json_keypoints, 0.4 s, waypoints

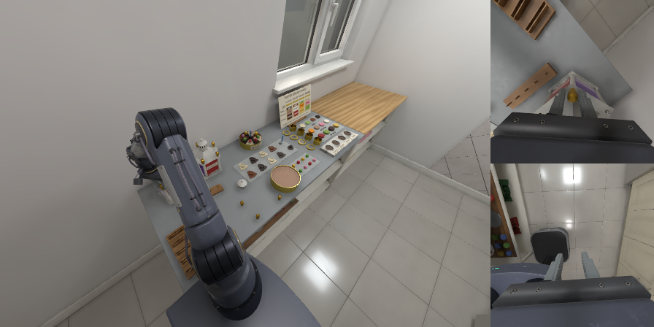R 301 -308 314, 0 0 -100, 0 -100 0, 35. L 48 678 154, 0 0 -100, -61 79 0, 27. Base. Head 47 46. Camera 25 61 795, 47 51 -72, 74 -68 0
{"right": {"points": [300.8, -308.2, 434.0, 300.7, -280.6, 314.0, 300.8, -336.0, 314.1]}, "left": {"points": [47.4, 678.2, 273.8, 33.3, 696.5, 153.8, 61.7, 659.6, 153.9]}, "base": [0.0, 0.0, 0.000], "head": [0.826, 0.803]}

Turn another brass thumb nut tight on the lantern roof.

{"right": {"points": [301.0, -308.3, 434.0, 300.7, -280.7, 314.0, 300.8, -336.1, 314.0]}, "left": {"points": [47.3, 678.2, 273.6, 43.9, 692.8, 153.6, 50.5, 663.5, 153.6]}, "base": [-0.2, 0.1, 0.000], "head": [0.824, 0.803]}
